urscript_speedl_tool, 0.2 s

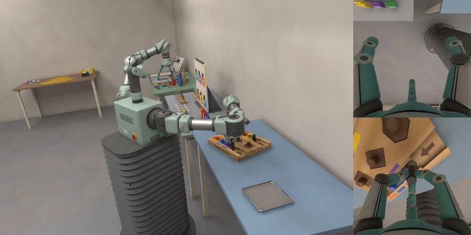R 260 732 1393, -1 100 0, -75 -1 -67, 16, tips 0 -16 146, 13 7 146, -15 8 146. L -111 433 1954, 0 100 0, 64 0 -77, 142, tips 0 82 147, 71 -41 147, -71 -41 147. Base. Camera 1648, -4 37 93, 99 11 0

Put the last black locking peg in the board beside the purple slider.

speedl(in_tool([-0.003, -0.002, 0.000, 0.00, 0.00, 0.00]), a=5) # right
rq_move(253) # right
set_thumb([0.000, 0.000, 0.000]) # right
set_index([0.000, 0.000, 0.000]) # right
set_middle([0.000, 0.000, 0.000]) # right
speedl(in_tool([-0.002, 0.001, -0.001, 0.00, 0.00, 0.00]), a=5) # left
rq_move(0) # left
set_thumb([0.000, 0.000, 0.000]) # left
set_index([0.000, 0.000, 0.000]) # left
set_middle([0.000, 0.000, 0.000]) # left
set_base([0.000, 0.000, 0.00])
